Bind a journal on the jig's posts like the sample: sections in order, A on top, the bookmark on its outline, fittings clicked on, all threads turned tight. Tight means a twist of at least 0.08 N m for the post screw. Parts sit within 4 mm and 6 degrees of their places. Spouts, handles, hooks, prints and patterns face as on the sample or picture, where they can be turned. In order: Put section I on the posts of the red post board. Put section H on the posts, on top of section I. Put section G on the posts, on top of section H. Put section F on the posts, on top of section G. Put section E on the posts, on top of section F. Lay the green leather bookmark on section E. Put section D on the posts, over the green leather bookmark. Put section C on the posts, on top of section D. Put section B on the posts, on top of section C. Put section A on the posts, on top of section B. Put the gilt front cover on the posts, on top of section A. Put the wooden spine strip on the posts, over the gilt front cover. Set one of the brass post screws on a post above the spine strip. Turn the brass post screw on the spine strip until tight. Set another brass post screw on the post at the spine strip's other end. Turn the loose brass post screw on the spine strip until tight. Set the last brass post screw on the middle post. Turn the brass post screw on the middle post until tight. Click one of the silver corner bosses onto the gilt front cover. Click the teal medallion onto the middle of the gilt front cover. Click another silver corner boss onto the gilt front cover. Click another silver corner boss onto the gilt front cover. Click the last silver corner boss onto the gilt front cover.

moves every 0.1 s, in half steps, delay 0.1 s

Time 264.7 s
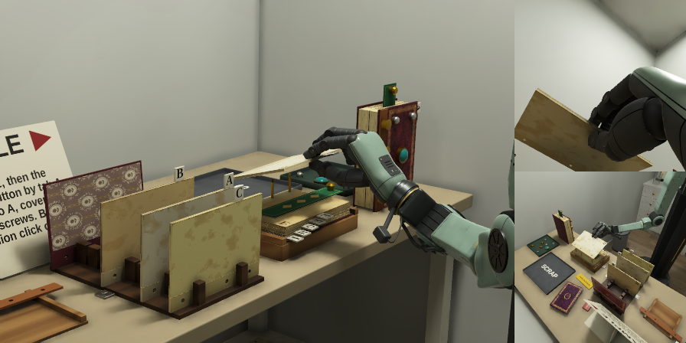C515 R528594626424515563488401510000t520547648i531565650m509566650r486552567e590594509

Rt504524490i497489496
hold
R502506499500500503500
R503516497502500506500
R503522497505502509500
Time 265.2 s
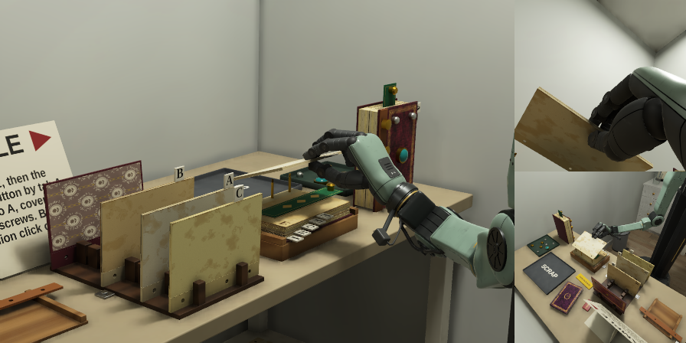C515 R528595626423515562489401510000t520548648i531566650m509566650r486552567e590594509

R503522497506502510500
R502524496506500510500
R502526496505500509500
R502524499505502509500
R503524500505502506500
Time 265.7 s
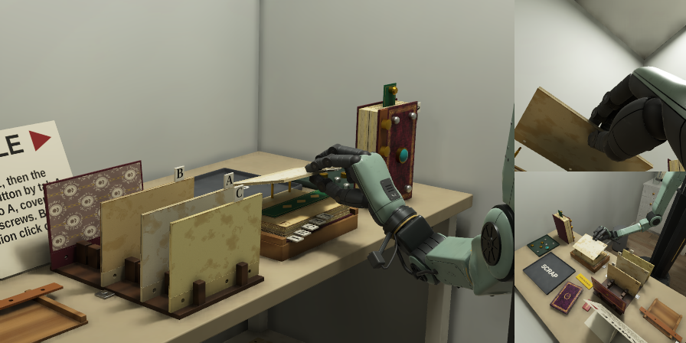C515 R529601625423505564498400505000t520548648i531566650m509566650r486552567e589593514

R503522500503500503500
R500518500
R500518500501500502500
R500516500
R500512500
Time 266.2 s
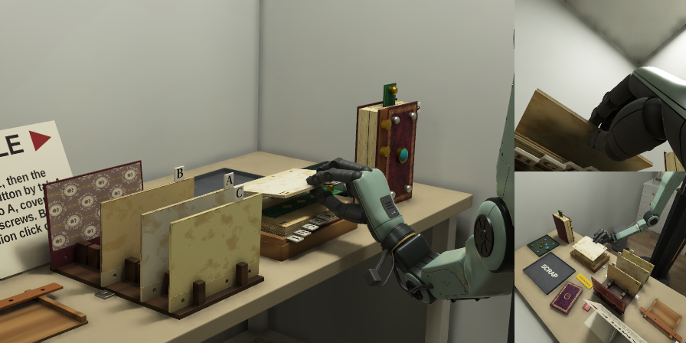C515 R529607625424500564502400501000t520548648i531566650m509566650r486552567e588592520

hold
hold
R500500500t504523491i498489496
Rt502511496i499495498m499494497
Rt500500499i499500500m500499500
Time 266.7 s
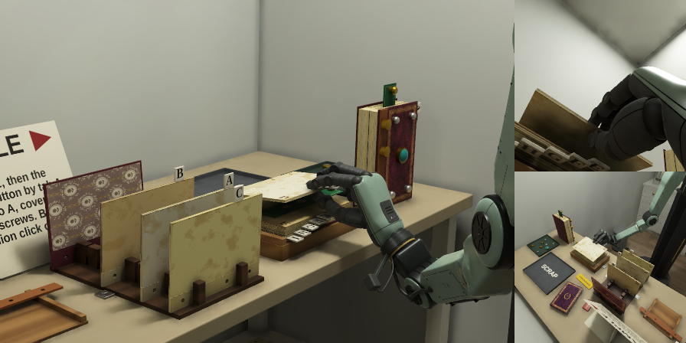C515 R529608625424499564502400501000t520547648i531566650m509566650r486552567e588592521

Rt500499500i499501500m500501500
Ri500501500
Rt500501500i500501500m500501500
Rt500500499i500502500m500502500
Rt500498500i500503500m500503500
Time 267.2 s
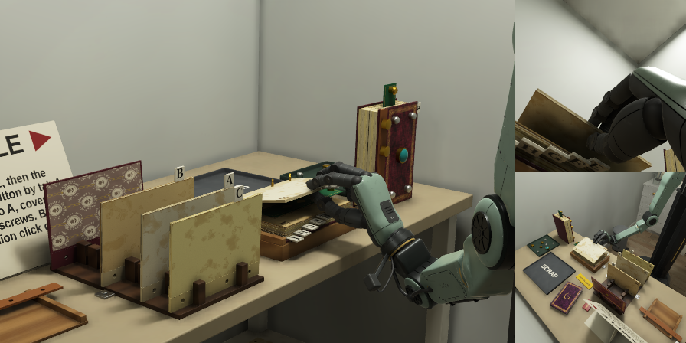C515 R529608625424500564502400501004t520545648i531568650m510568650r486552567e588592521

Rt500498500
hold
hold
R500502500499500498500
R500504500496498493500t501500499
R502506499494498490500
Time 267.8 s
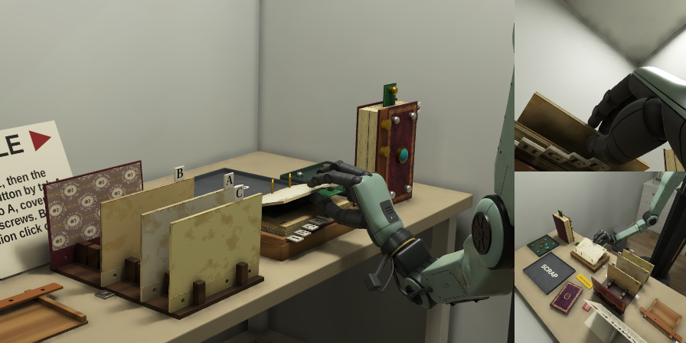C515 R529609625423501564500400502009t520542648i531570650m510571650r486552567e588592520

R503506497492498488500t501501499
R502504499491498487500
R500502500489500484500
R502502499487500482500
R505502496489500484500
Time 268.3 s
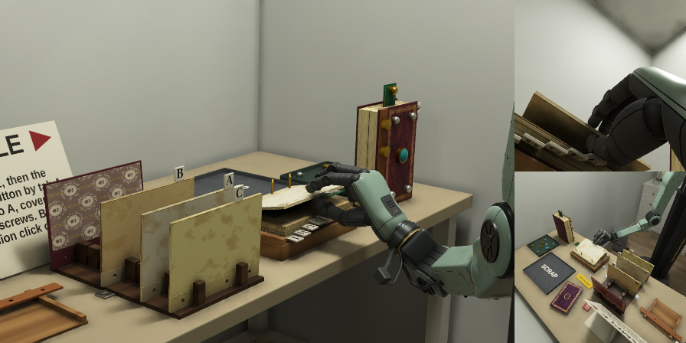C515 R529611625423515562489401510008t521543647i531570650m510571650r486552567e589593514

R511502491490500488500t500500501
R518502484493500492500
R518488484493500492500
R512466487488500486500t500501500
R504452489486500483500t499501500r500498504
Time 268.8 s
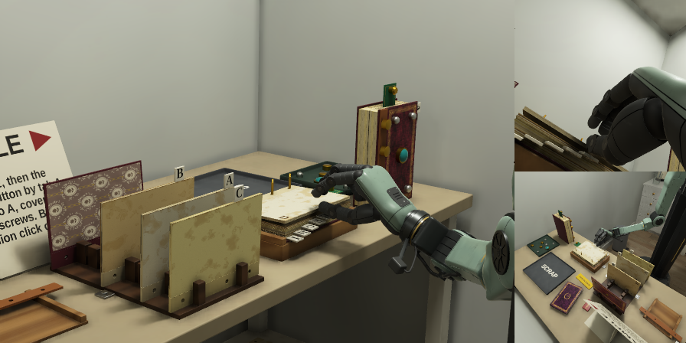C515 R533611622426530560477405519009t521543648i531570650m510571650r486552567e591594505

R490452488484500482500t499500500m499500500r500497507
R475456487486500480500r500497509
R470458483486500480500t499499501r500498508
R466460482486500483500
R460464481487500485500t500499500r500500503
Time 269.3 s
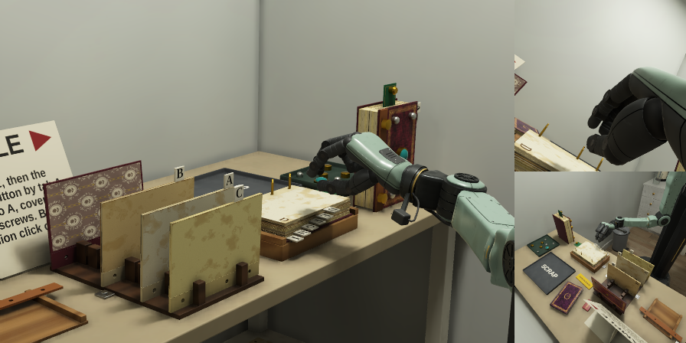C515 R529600618433551554460414532009t520543649i531570650m509571650r486548576e591594496

R457468481487500485500
R457468481487500485500r500500501
R457466481487500485500
R457468481486500483500
R456468480486500483500
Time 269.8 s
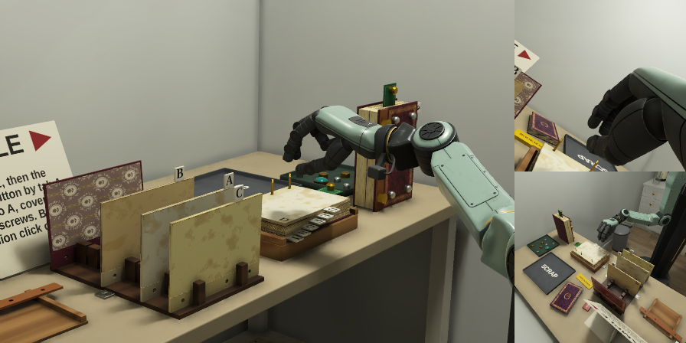C515 R518591613443567547448426542010t520542649i531570650m509571650r486548579e592594496

R455466478486500483500
R450466469483498480500
R445466463482500479500
R446470449482500479500
R450480427480500477500
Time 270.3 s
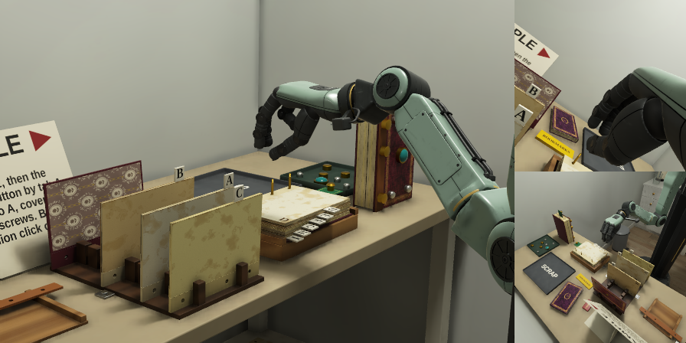C515 R504581603458584534435446553010t520542649i531570650m509571650r487548579e587594508

R456492411480500477500
R460498408485500479500
R462502406483498480500
R462502406482498479500
R462502409483498480500
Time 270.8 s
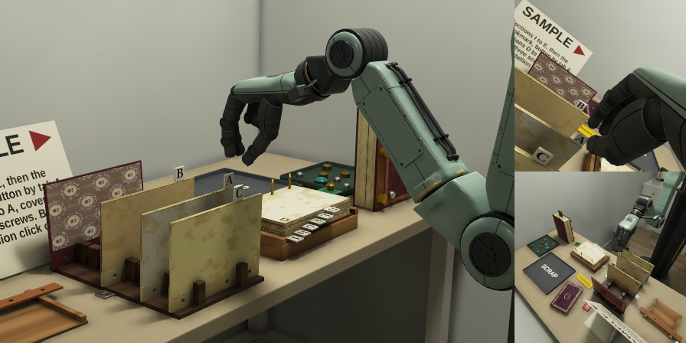C515 R493580578477595520427469561010t520542649i531570650m509571650r487548579e579593511

R463504413484498482500
R471512433487498485500
R484524463492500491500
R494524487495500497500
R500512497
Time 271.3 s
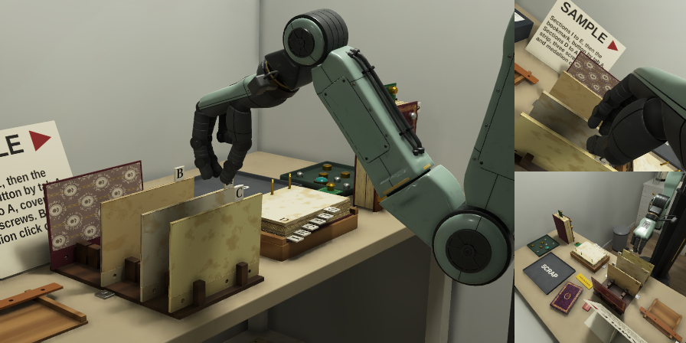C515 R486584560490599510424486563010t520542649i531570650m509571650r487548579e573592511

hold
R500500500
hold
R500508500
R501520502500498500500
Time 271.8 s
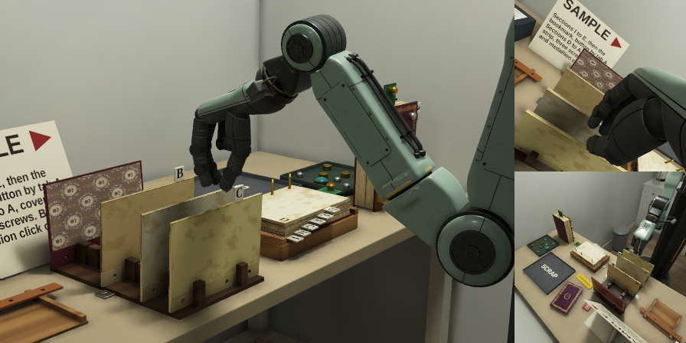C515 R486585560489599509424486563010t520542649i531570650m509571650r487548579e573592511

R502530499
R502534499
R500534500
R500530500
R500528500
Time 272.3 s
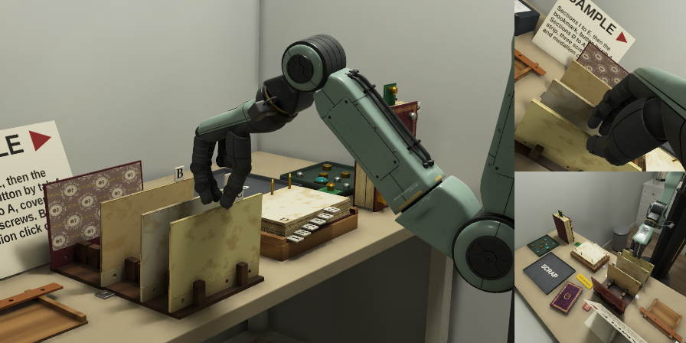C515 R487593560489599508423486562010t520542649i531570650m509571650r487548579e579593508

R502524499
R502516499
R500508500
hold
hold
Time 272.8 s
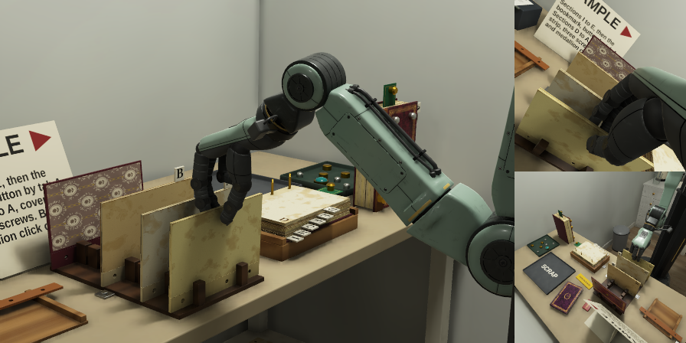C515 R487598560489599508423486562010t520542649i531570650m509571650r487548579e582593506

hold
Rt500503500i500496500m500495500
Rt500505500i500494500m500494500
Ri500494499m500494499
Rt500504500i500499499m499499499
Rt500504499i499496499m499496498
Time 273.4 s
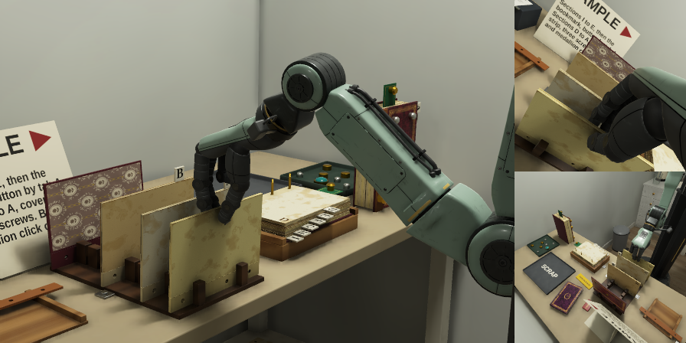C515 R487598560489599509423486562003t520545649i531567651m509567651r487548579e582593506

Rt501513495i498492497m499492496r500501498
R500490500t502521491i497487495m499487494r500500496
R498472501499500498500t503524490i497486494m499486493
R497450505499500498500r500500497
R498442507497500497500i497487495m499488494r500500497
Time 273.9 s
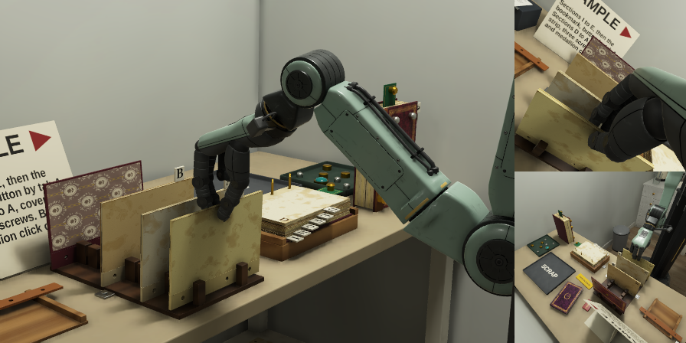C515 R486596560490599508423487562000t520547648i531565650m508565650r487548576e580593507

R508440519r500500497
R528440542r500501497
R546448563i497488495r500501497
R559466576500500500500
R567482582r500501497
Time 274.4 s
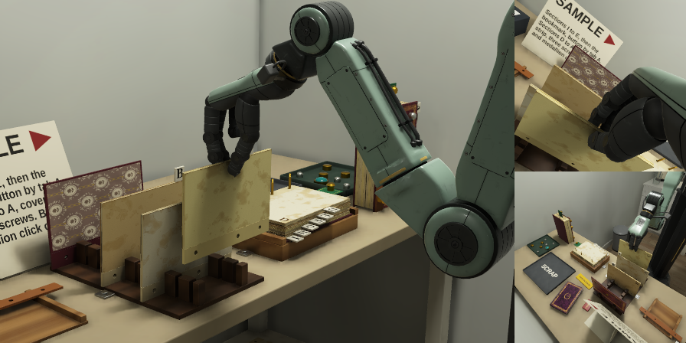C515 R492580569491599507423488563000t520547648i531565650m509565650r486549571e570591516

R569492583
R566496583
R566498583r500501498
R567496582503500500500
R569496583
